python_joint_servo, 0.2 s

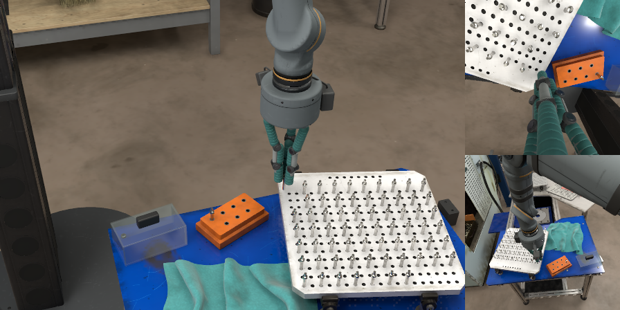R joints 48 3 70 97 -4 15 -18, 397 -399 102, 0 0 -100, -59 -81 0, 7. Torso joints 855. Base. Camera 33 -1278 900, 23 75 -62, 96 -28 1
arm.servo_j([0.830, 0.056, 1.223, 1.702, -0.064, 0.254, -0.321])
arm.gripper.move(0.007)
torso.move(0.855)
base.move(0.000, 0.000, 0.000)

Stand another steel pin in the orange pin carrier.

arm.servo_j([0.870, 0.083, 1.215, 1.819, -0.020, 0.130, -0.369])
arm.gripper.move(0.000)
